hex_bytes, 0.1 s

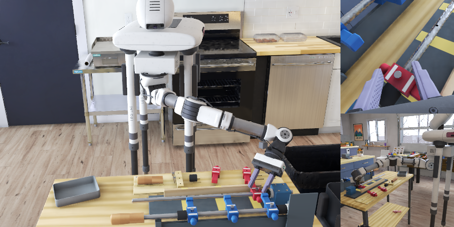R 309 766 1119, -52 61 -60, -75 0 66, 45. Base. Camera 1670, -1 39 92, 100 2 0

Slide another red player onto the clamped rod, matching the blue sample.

8118007E380080080097A800800800
